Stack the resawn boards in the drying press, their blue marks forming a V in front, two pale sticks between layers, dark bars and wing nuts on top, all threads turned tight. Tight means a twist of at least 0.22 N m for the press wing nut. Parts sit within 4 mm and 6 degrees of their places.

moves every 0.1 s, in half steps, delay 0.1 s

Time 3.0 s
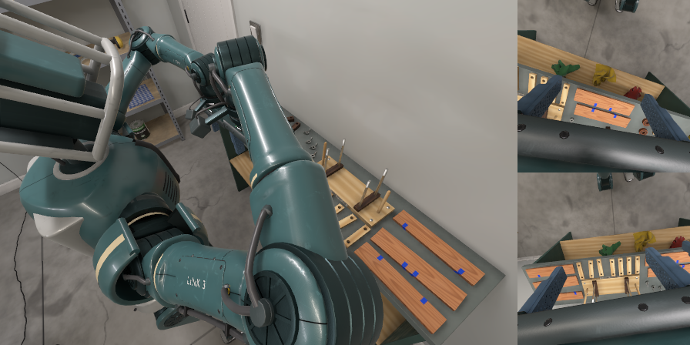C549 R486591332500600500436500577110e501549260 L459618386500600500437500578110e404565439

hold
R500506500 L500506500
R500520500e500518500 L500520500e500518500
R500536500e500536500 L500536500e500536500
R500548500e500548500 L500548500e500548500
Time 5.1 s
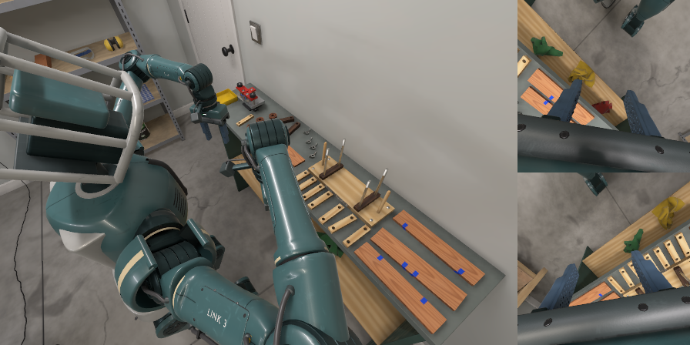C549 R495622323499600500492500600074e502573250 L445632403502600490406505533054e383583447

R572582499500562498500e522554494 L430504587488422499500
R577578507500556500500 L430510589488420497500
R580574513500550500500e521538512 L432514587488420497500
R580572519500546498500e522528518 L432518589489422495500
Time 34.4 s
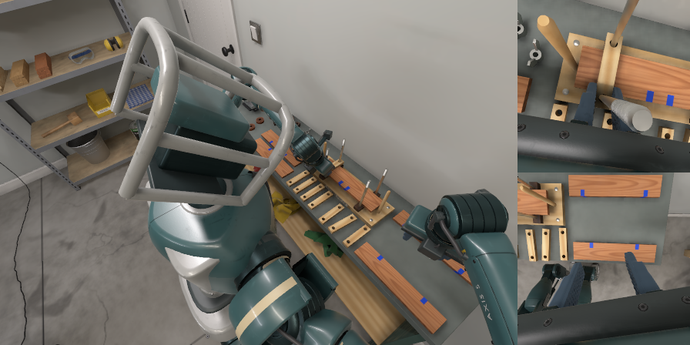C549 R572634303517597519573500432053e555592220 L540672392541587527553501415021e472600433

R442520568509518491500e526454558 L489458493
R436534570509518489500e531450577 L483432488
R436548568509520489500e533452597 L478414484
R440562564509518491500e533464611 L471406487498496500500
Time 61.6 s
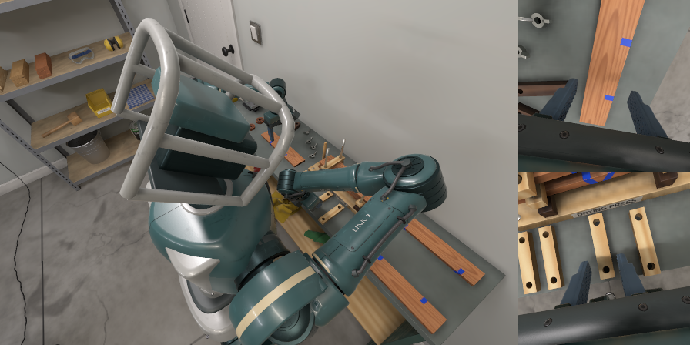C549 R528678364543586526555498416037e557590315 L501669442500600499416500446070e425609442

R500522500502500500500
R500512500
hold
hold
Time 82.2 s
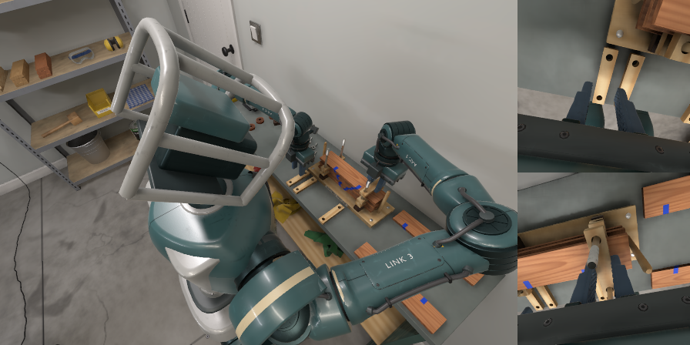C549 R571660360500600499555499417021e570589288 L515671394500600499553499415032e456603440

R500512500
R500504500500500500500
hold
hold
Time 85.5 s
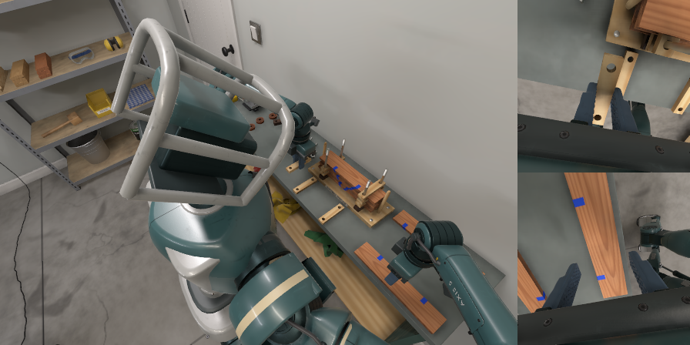C549 R570669299500600500417500445068e562597227 L515661394500600499554499416021e455599440

L525404488
L546418482
L576442493
R500500500 L597464509
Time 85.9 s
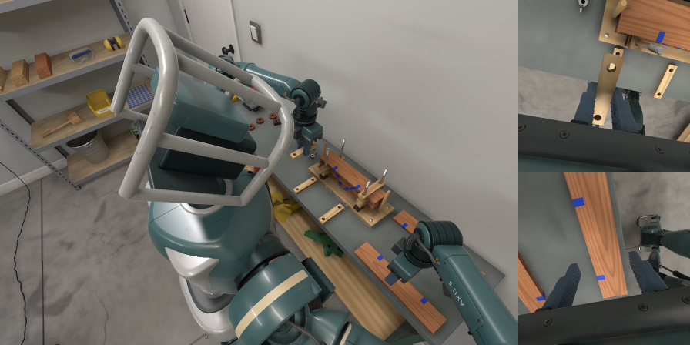C549 R570670299500600500417500445068e562597227 L520642391500600500554500416021e459590437

L605480522
L601488529
L574508523
L544526516
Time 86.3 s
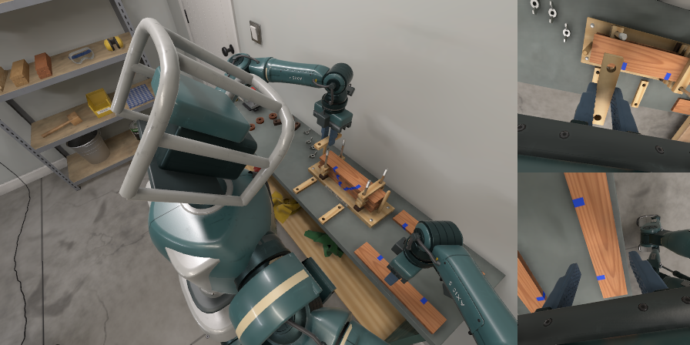C549 R570670299500600500417500445068e562597227 L541636394499600499554500416021e474588430

L519524508
hold
L500502500
hold
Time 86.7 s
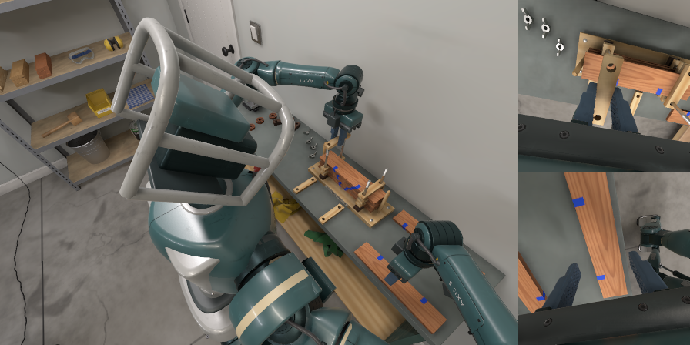C549 R570669299500600500417500445068e562597227 L547640396500600499554500416021e478590428

hold
L500504500
L500508500
L498514500498500502500
L498516500
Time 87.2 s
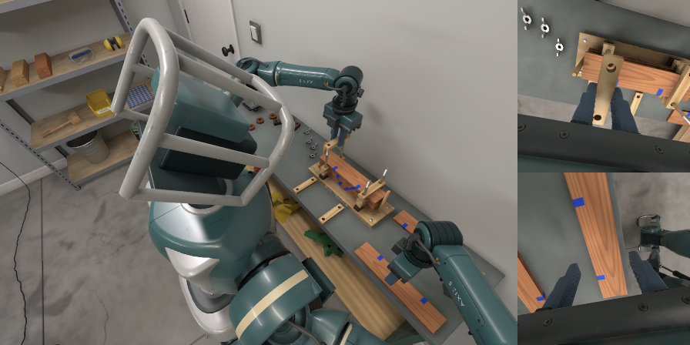C549 R570670299500600500417500445068e561597227 L547641396500600500554500416021e478591428

L500512500500500500500
hold
hold
hold
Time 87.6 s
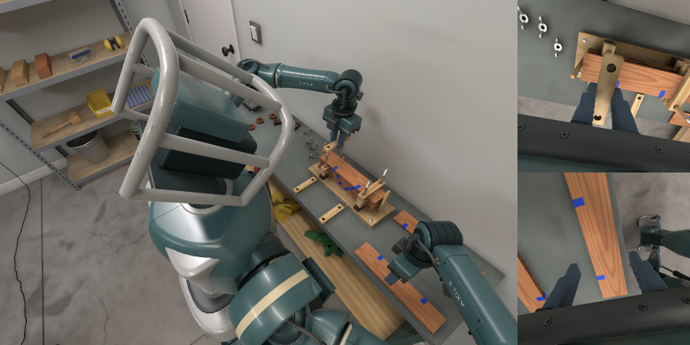C549 R570670299500600500417500445068e561597227 L546643396500600499554499416021e478592428

L500520500
L500540500
L500556500
L500560500e502522504
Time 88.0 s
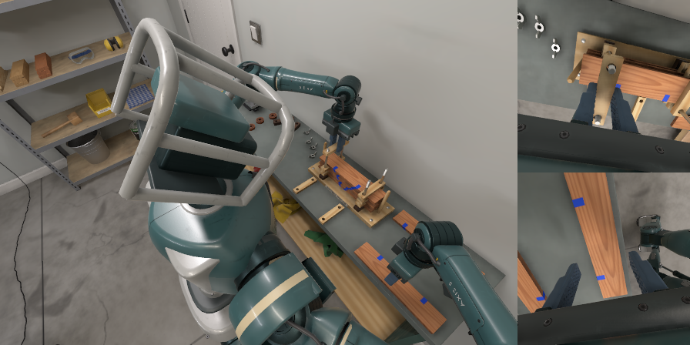C549 R570670299500600500417500445068e561597227 L546649396499600499554500416021e478594429

L500560500e504520502
L500552500
L500538500
L500524500
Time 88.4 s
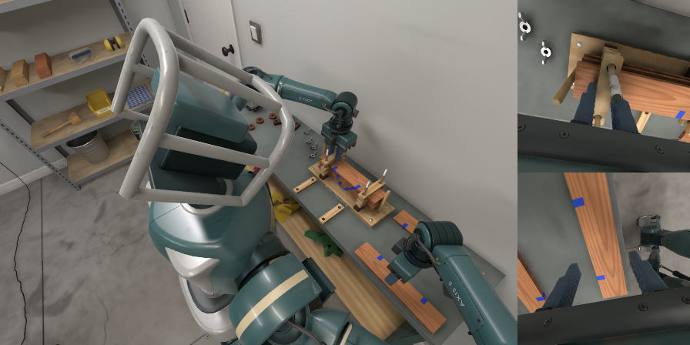C549 R570670299500600500417500445068e561597227 L546660396499600499554500416021e479598429

hold
hold
hold
R500518500 L500502500500500502513
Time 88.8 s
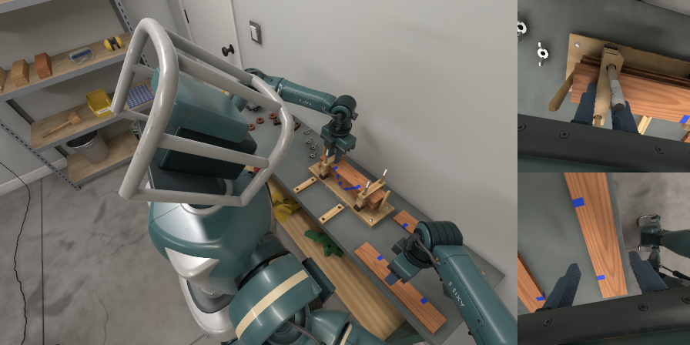C549 R570669299500600500417500445068e561597227 L546662396500600499554499416021e479600429

R500536500 L500500500
R500548500498502502500e509524505 L500482500
R500550500 L500458500
R498544500500500500500 L496430504500502498500
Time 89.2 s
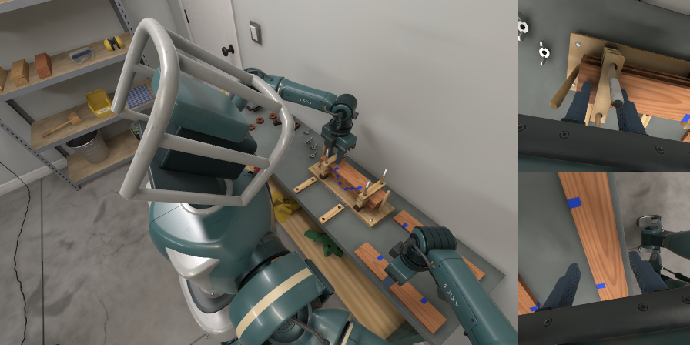C549 R570677299499600499416498445068e563600228 L546660396499600499554500416034e479599429

R500534500 L491414513502504498500
R500524502 L475420536503508494500
R500516500500500500460 L457438554505510489500
R498508500500500500460 L438454562507512487500
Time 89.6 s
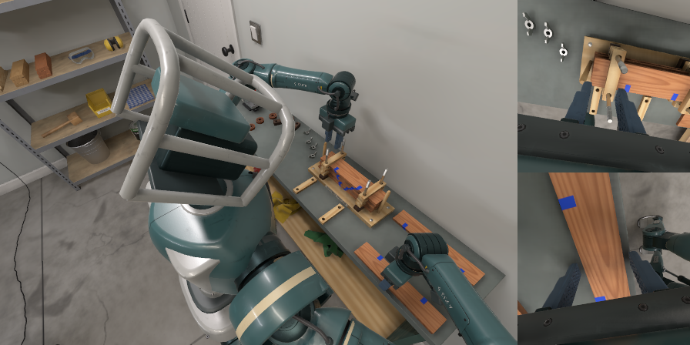C549 R570684299499600499416499445068e564602230 L543644401503600501550499414034e474592431

R498502500500500500460 L425464557507514487500
R500500500500500500460 L416472548507516487500
R500500500500500500490 L411476540507514487500
R500500500500500500490 L406480531505512489500e385508517
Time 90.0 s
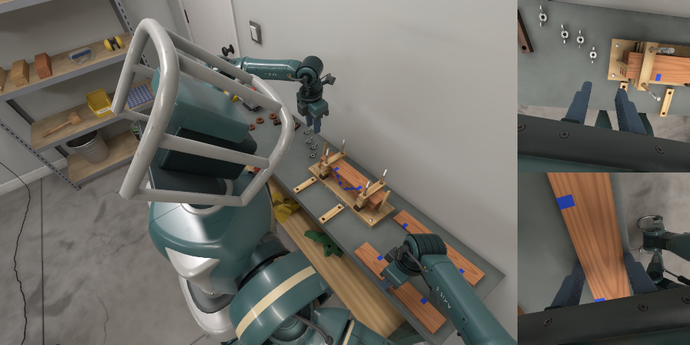C549 R570684299499600499416499445053e564603230 L527637413513599505541499409034e453591439

R500500500500500500490 L404484525505512489500e382514509
L405490519505512491500e390520500
R500496500 L411492514503510492500
R500480500 L429494509503508494500
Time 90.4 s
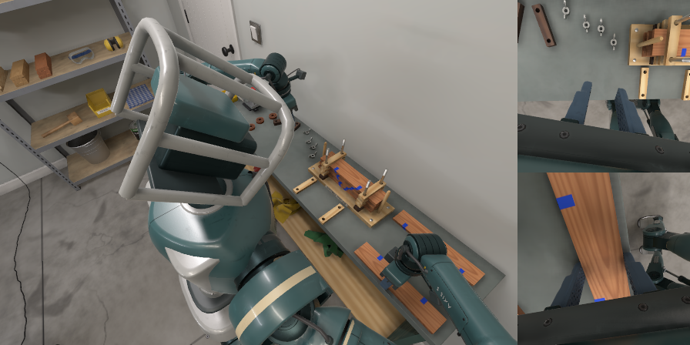C549 R570684299499600499416499445053e564603230 L507633419522597507533500405034e429594442

R500460500 L448496505502506496500
R502442500 L472500501
R500432500
R500438500 L500500500
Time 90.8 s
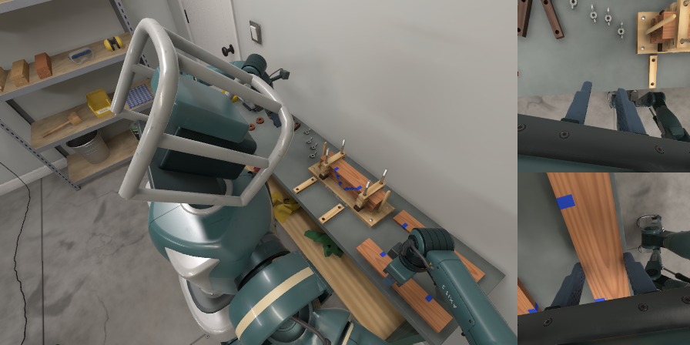C549 R570675299499600499416499445053e563601228 L498633420525596507529500404034e415599440

R500454500
R500474500
hold
hold
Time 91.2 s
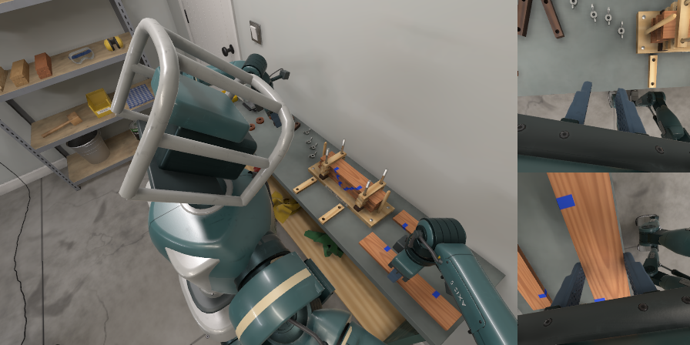C549 R570667299499600499416499445053e561599227 L498633420525597507529500404034e415599440

hold
R498486516500482500500e508484517
R495468535500460500500
R493452553500440498500
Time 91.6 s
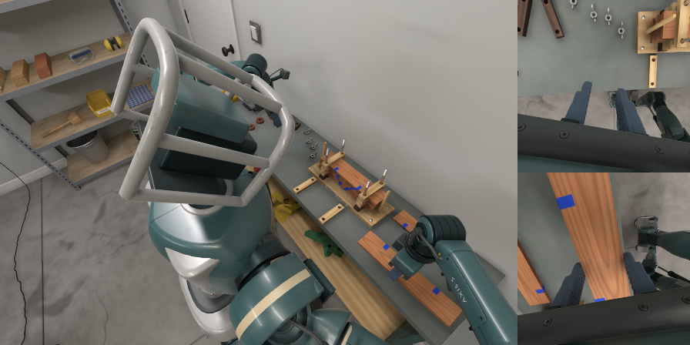C549 R570665301499600499422499438053e562598228 L498633419525597507529500404034e415599440

R492446561500430500500
R490446563500426500500
R490448563500426500500e516466559
R490452563502426500500e512468559
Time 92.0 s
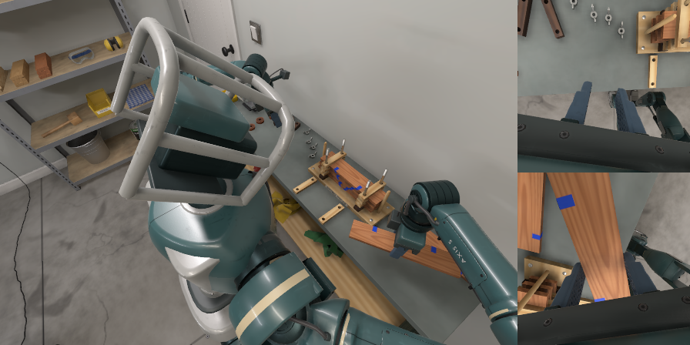C549 R569654314500600499462499408053e567591239 L498633420525597507529500404034e415599440

R490456565502424500500e512476559
R490462563500424500500e510478561
R490466563500424500500
R490468565502424500500
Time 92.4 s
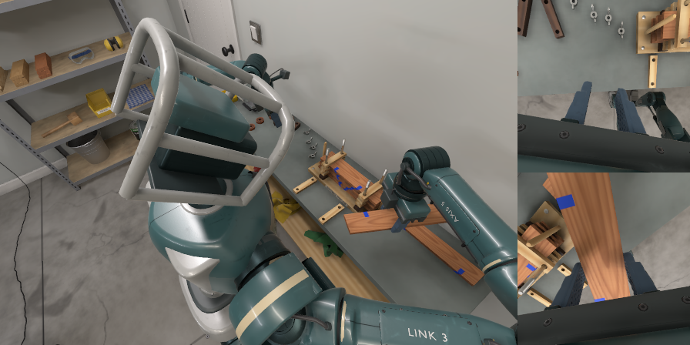C549 R567645327500600499516499401053e569586252 L498633420525597507529500404034e415599440

R490472563500424500500
R490476563500424500500
R490480563502424500500
R490484565502424500500
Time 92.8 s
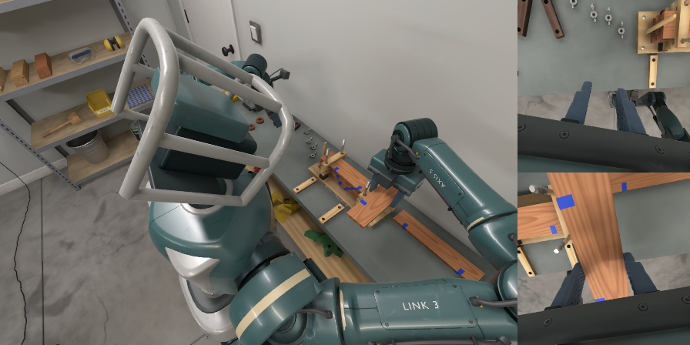C549 R565639341500600499566499425053e571584266 L498633420525597507529500404034e415599440

R490488563500426500500
R490492563500424500500e492498565
R490494565502424500500
R490498565502424500500
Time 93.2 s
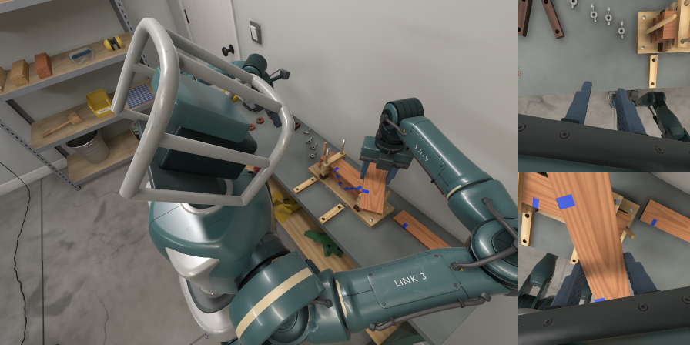C549 R564637354500600499595499470053e570584279 L498633420525597507529500404034e415599440

R490504563502424500500
R490508563500424500500
R492510561500426498500
R491510555502434498500
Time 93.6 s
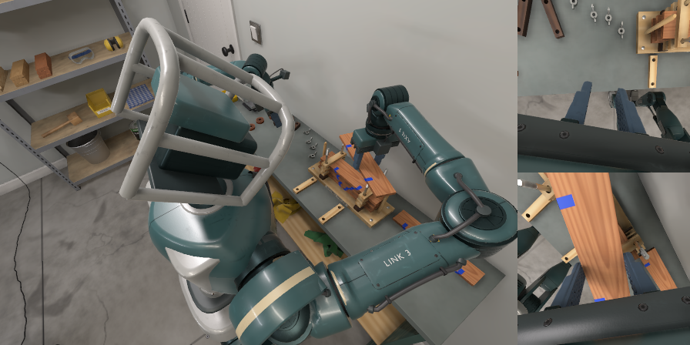C549 R562638368500600499597500525053e568587293 L498633420525597507529500404034e415599440

R492510545502446500500
R496506526500468500500
hold
hold
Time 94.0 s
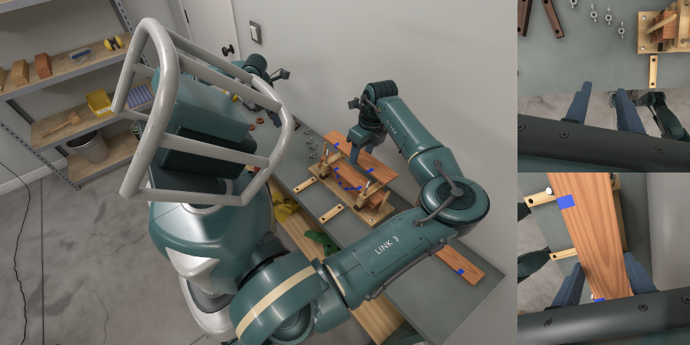C549 R561640376501600499584500554053e565589302 L498633420525597507529500404034e415599440

hold
hold
R498506500
R498514500500498502500
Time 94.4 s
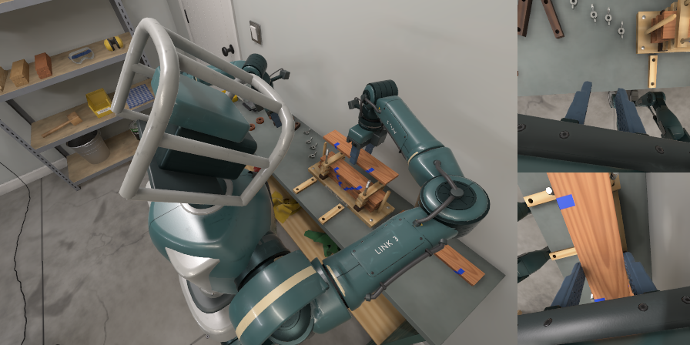C549 R561640376501600499584499554053e565589302 L498633420525597507529500404034e415599440

R500526500
R500536500
R500550500
R500560500
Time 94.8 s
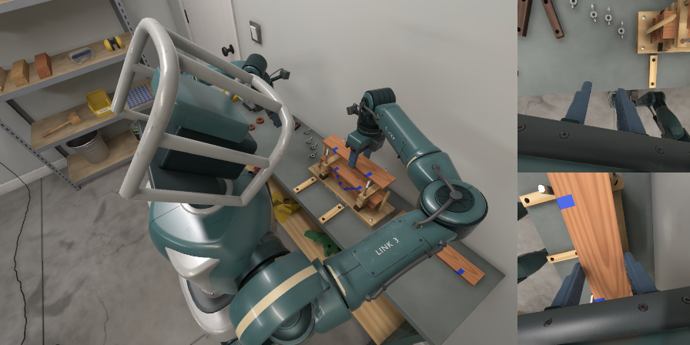C549 R561646376500600499584500555053e566592302 L498633420525597507529500404034e415599440

R498560500
R500552500
R500536500
R500522500
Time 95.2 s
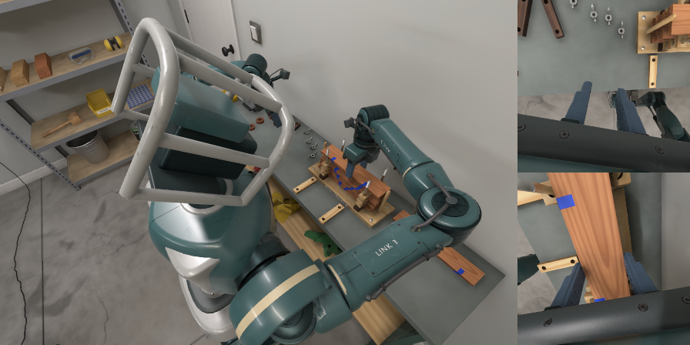C549 R561658376500600499584500555053e567598302 L498633420525597507529500404034e415599440

R500510500
hold
hold
R500502500500500500513 L512500479502496498503
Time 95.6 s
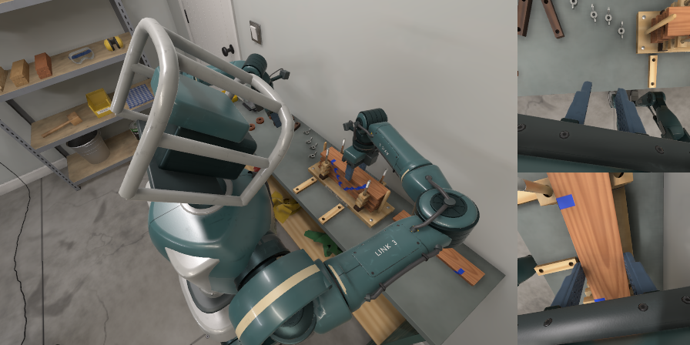C549 R561660376501600499583500555053e567599303 L498633420525597507529500404034e415599440

R500498500 L526502455502490498500
R500478498 L540516434502486496500
R502452498 L547536421502484496500
R507424493 L547558419501484494500e593480503
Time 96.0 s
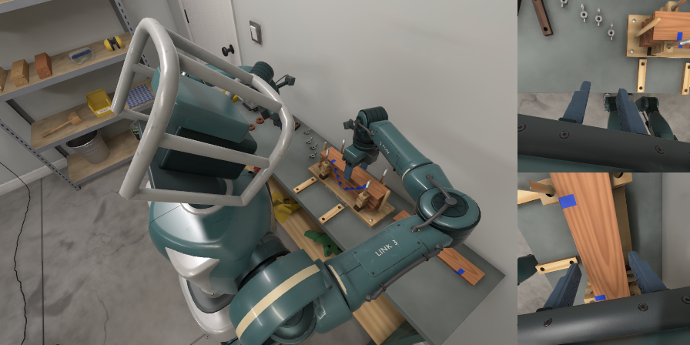C549 R561657375501600499584500555066e567599302 L504635409526596510537500407037e423596441

R517408484 L543572426501484494500
R533410465e505452463 L538582432502486496500
R549426449 L534590438502488496500
R566458434 L531592445502488496500
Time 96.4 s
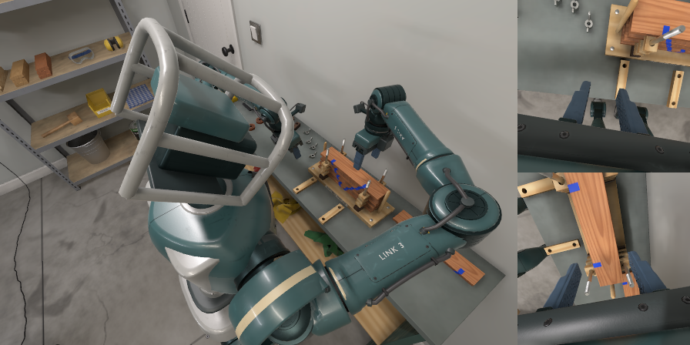C549 R566639370501600499584500555066e567590298 L512651394528595515546500411037e443594441

R573488425 L528590451500490496500
R577512420 L521574462500492496500
R575526423500500500500 L514556475500494498500e547524488
R571538425 L507530487e525510492
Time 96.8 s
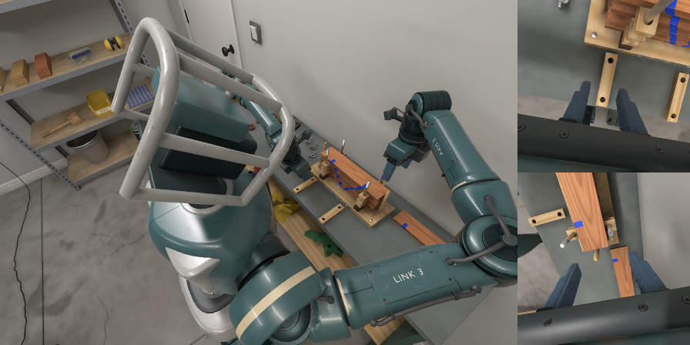C549 R581637354501600499584500555066e571589283 L517668384529594517552499415037e461602439

R568548429
R566556432
R564560434
R562566436
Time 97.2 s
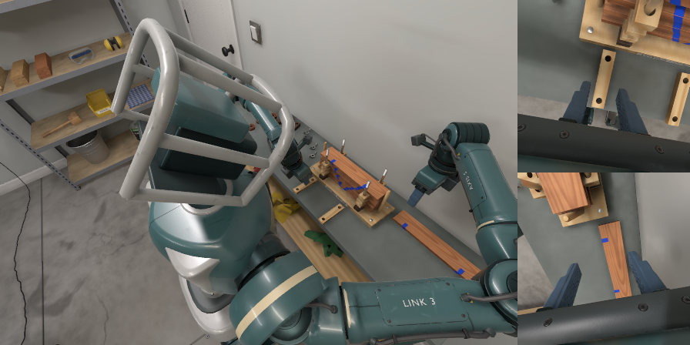C549 R594647339500600499583500555066e574595269 L518671383529594517553499415037e464603437

R560570438e502528458
R557572442e501526466
R551570447 L500500500
R540558458
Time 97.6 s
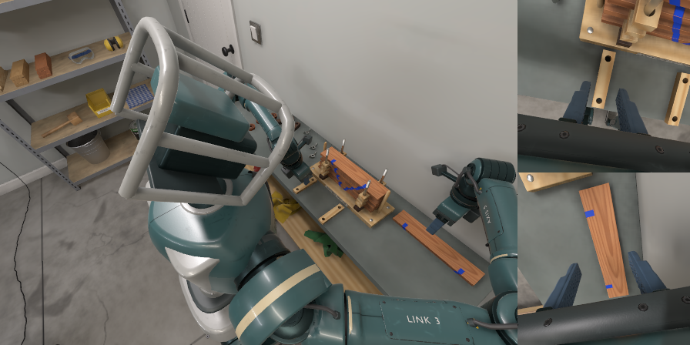C549 R606662326500600499583501555066e574602260 L518670383529594517553499415037e464603437

R529542469
R515522485
hold
hold
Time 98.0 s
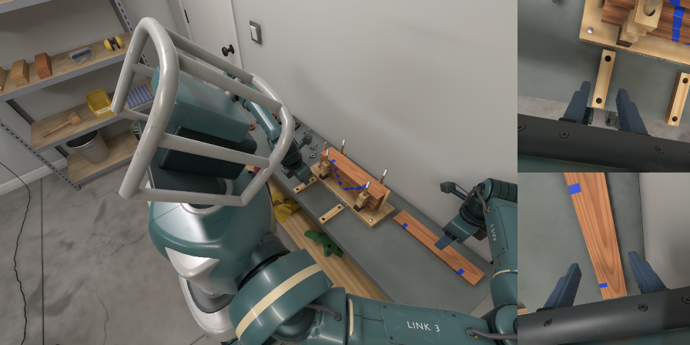C549 R611670320500600499583501555066e574606257 L518670383529594517553499415037e464603437

hold
hold
L500522500
L502544500
L500552500502498500500
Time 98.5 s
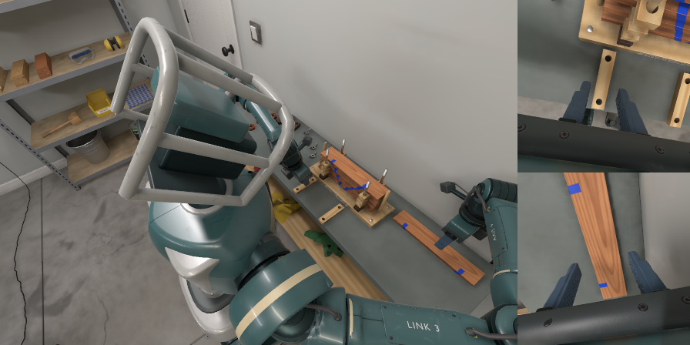C549 R611670320500600499583500555066e574606257 L518673383529594517553499415037e464604437

L500546500
L500536498
L500524498
L500512500
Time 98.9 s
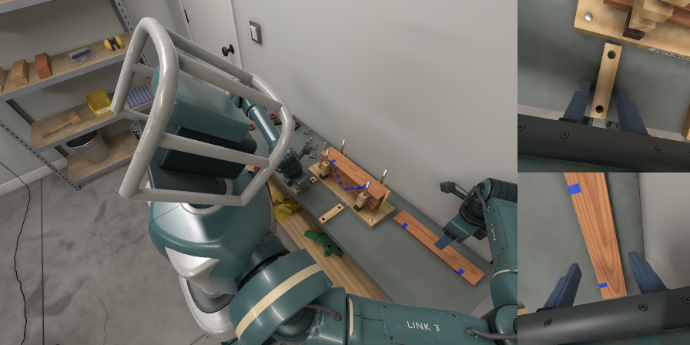C549 R611670320500600499583500555066e574606257 L518682383529594518554500416037e467610437

hold
hold
L500498500500500500463
hold
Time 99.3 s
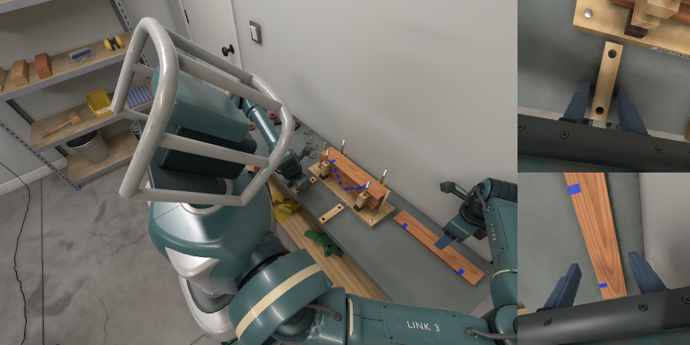C549 R611670320500600499583500555066e574606257 L518683383529594518554500416036e467611437

hold
hold
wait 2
L500498500
L500482500
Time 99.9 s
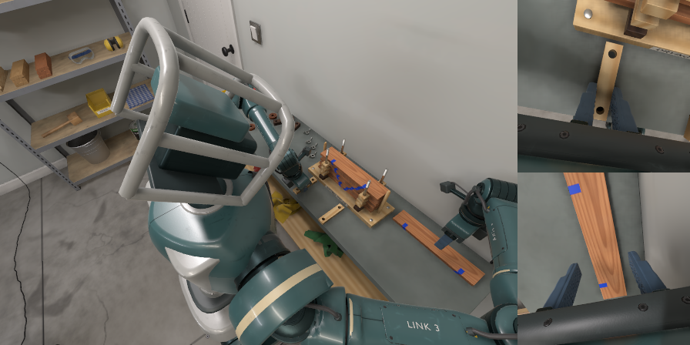C549 R611670320500600499583500555066e574606257 L518683383529594518554500416021e467611437

L500462500
L500442500e490462505
L500432500e490454503
L500438500e492460501
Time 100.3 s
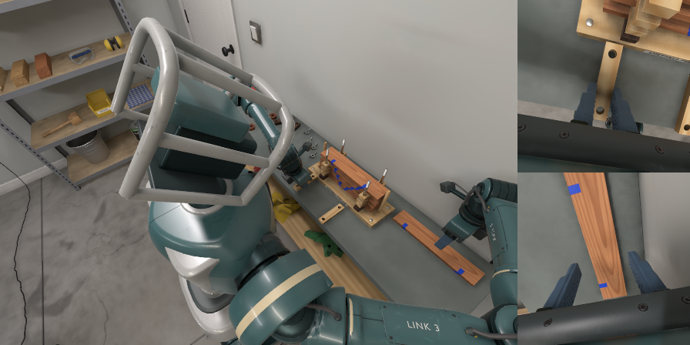C549 R611670320500600499583501555066e574606257 L518676383529594518554500416021e466607437

L500452500500500500500e492472501
L500474500e494484501
hold
hold
